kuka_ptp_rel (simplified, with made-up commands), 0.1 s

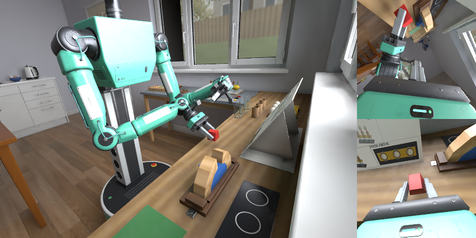R joints 18 4 -62 99 -30 -76 -117, 541 71 59, 82 4 -57, 4 -100 0, 42. L joints 6 11 7 108 -90 92 71, 500 152 203, 10 -98 -19, 73 -5 68, 0. Torso joints 650. Base. Camera 867 -570 430, -59 72 -37, 79 61 -8

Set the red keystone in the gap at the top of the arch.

R: PTP_REL {A1 -0.09, A2 1.92, A3 0.89, A4 2.44, A5 -0.16, A6 -1.78, A7 -0.80}
R: GRIP(32.8)
L: PTP_REL {A1 0.50, A2 2.82, A3 -0.71, A4 1.57, A5 -0.05, A6 1.65, A7 1.91}
